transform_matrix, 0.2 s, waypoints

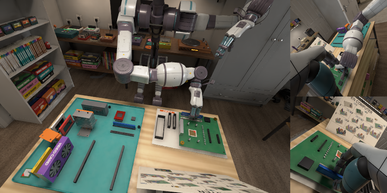R 548 316 55, 8 0 -100, 99 -7 8, 21, tips 21 38 153, 34 79 154, 9 80 154. L 331 429 386, 0 0 -100, -77 64 0, 119, tips 21 12 152, 34 -127 155, 9 -129 155. Base. Camera 1156 66 694, -74 -7 -67, -15 99 7
right matrix: 0.067 0.994 0.084 0.548 0.998 -0.067 0.001 0.316 0.007 0.084 -0.996 0.055; gripper: 0.021; thumb: 0.021 0.038 0.153; index: 0.034 0.079 0.154; middle: 0.009 0.080 0.154
left matrix: -0.642 -0.766 0.003 0.331 -0.767 0.642 -0.004 0.429 0.001 -0.005 -1.000 0.386; gripper: 0.119; thumb: 0.021 0.012 0.152; index: 0.034 -0.127 0.155; middle: 0.009 -0.129 0.155
base: 0.000 0.000 0.000

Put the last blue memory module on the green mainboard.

right matrix: 0.067 0.994 0.083 0.548 0.998 -0.067 0.002 0.316 0.007 0.083 -0.997 0.062; gripper: 0.020; index: 0.033 0.079 0.154; middle: 0.009 0.078 0.154
left matrix: -0.643 -0.765 0.003 0.331 -0.765 0.643 -0.005 0.429 0.002 -0.006 -1.000 0.385; thumb: 0.022 0.012 0.153; index: 0.034 -0.128 0.155
